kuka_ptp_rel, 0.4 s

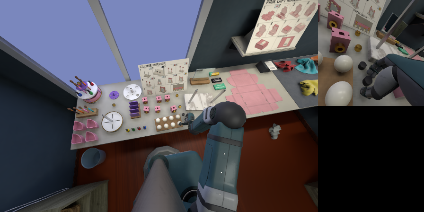R joints -66 65 117 -39 13, 228 440 18, -12 8 -99, 56 83 0, 38, tips 15 20 125, 24 73 125, 6 73 125. Torso joints 766. Base. Head 80 67. Camera -50 231 913, 7 38 -92, 99 -17 0

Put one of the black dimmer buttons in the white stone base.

PTP_REL {A1 0.01, A2 0.01, A3 -0.05, A4 0.05, A5 0.00}
GRIP(26.0)
SET_thumb({thumb_x -0.1, thumb_y 6.3, thumb_z -0.1})
SET_index({index_x 0.0, index_y -6.1, index_z 0.8})
SET_middle({middle_x 0.0, middle_y -6.2, middle_z 0.0})
